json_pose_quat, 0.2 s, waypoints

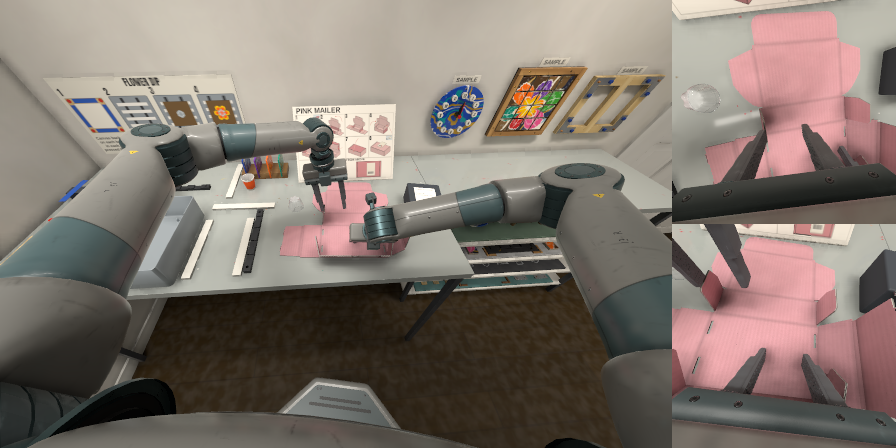R 603 -42 819, 51 5 -86, 10 -100 0, 66. L 690 81 882, 3 -15 -99, 12 -98 16, 65. Base. Camera 127 9 1416, 67 7 -74, 11 -99 0
{"right": {"position": [0.603, -0.042, 0.819], "rotation": [0.013, -0.963, -0.046, -0.265], "gripper": 0.066}, "left": {"position": [0.690, 0.081, 0.882], "rotation": [0.078, 0.995, 0.061, 0.009], "gripper": 0.065}, "base": [0.000, 0.000, 0.000]}

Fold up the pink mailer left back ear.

{"right": {"position": [0.603, -0.044, 0.810], "rotation": [0.013, -0.965, -0.047, -0.257]}, "left": {"position": [0.695, 0.052, 0.841], "rotation": [0.075, 0.995, 0.062, 0.005], "gripper": 0.067}, "base": [0.000, 0.000, -0.001]}
